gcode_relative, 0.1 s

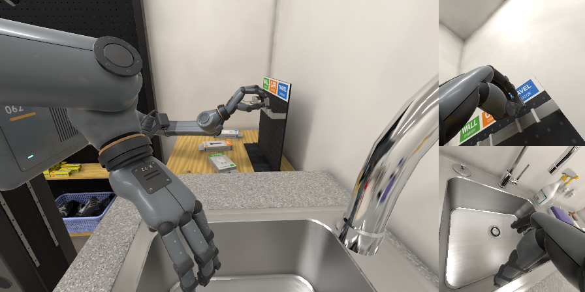R 521 -262 192, 0 0 -100, 82 -57 0, 96, tips 17 -13 122, 29 106 123, 6 107 125, -18 107 121. L 714 276 302, 99 8 -10, -10 -2 -99, 16, tips 17 -31 124, 25 -63 125, 6 -63 125, -13 -56 121. Base. Camera 593 -466 440, -5 92 -40, 100 5 0

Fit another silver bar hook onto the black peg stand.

T2 G91 G1 X0.0 Y0.0 Z0.0 A0.0 B0.0 C0.0 S1.0
